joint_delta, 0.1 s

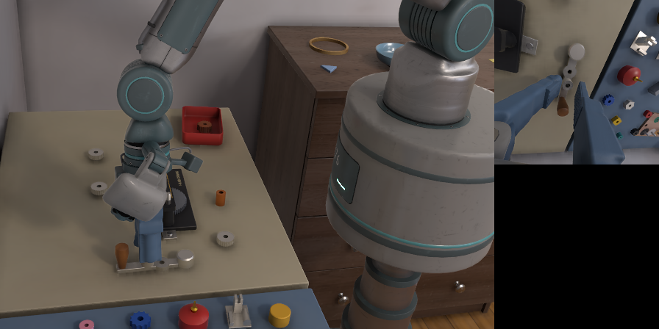R joints -23 47 103 26 30 -10, 528 265 41, -4 22 -98, -17 96 22, 26. Torso joints 257. Base. Camera 523 991 652, -15 -84 -52, -99 11 10

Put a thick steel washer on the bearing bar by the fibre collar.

R501500500500500498500
